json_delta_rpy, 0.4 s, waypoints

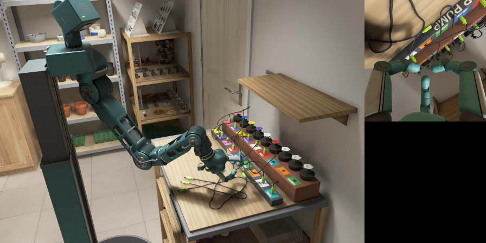R 576 -274 120, 87 11 -49, 42 38 82, 26, tips 0 -21 136, 19 11 136, -18 10 136. Base. Camera 115 -1185 808, 23 87 -43, 96 -28 -5

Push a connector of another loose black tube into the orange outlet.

{"arm": {"position": {"x": 4.4, "y": 2.3, "z": -13.5}, "rotation": {"roll": -15.2, "pitch": 11.2, "yaw": 20.9}, "grip": 0.18, "thumb": {"thumb_x": 0.0, "thumb_y": -0.1, "thumb_z": -0.6}, "index": {"index_x": -0.2, "index_y": 0.4, "index_z": 0.0}, "middle": {"middle_x": -0.1, "middle_y": 0.3, "middle_z": 0.2}}}
